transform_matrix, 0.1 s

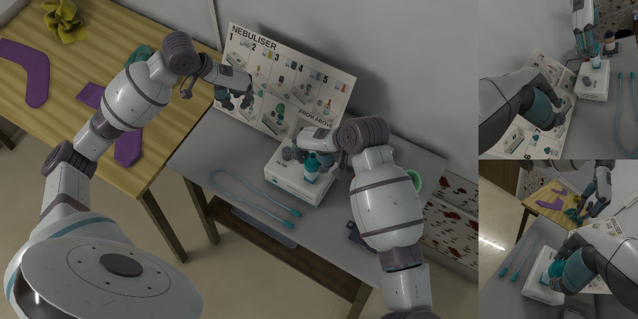R 669 148 971, -1 0 -100, -17 99 0, 39, tips 21 29 153, 30 88 154, 6 89 154. L 636 410 1007, 0 -1 -100, -82 57 0, 5, tips 21 -40 153, 24 -76 155, 9 -54 93. Base. Camera 170 -289 2220, 26 41 -88, 74 -66 -9
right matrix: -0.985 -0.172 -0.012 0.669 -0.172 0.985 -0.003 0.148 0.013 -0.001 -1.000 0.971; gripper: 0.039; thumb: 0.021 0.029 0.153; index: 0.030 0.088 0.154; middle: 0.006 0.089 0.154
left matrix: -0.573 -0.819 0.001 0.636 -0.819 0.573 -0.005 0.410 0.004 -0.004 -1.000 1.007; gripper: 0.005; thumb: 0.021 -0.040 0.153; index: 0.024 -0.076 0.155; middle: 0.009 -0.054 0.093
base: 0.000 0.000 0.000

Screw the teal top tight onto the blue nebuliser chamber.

right matrix: -0.985 -0.173 -0.011 0.669 -0.173 0.985 -0.016 0.149 0.013 -0.014 -1.000 0.965; gripper: 0.023; thumb: 0.023 0.053 0.147; index: 0.029 0.073 0.150; middle: 0.006 0.081 0.152
left index: 0.023 -0.076 0.155
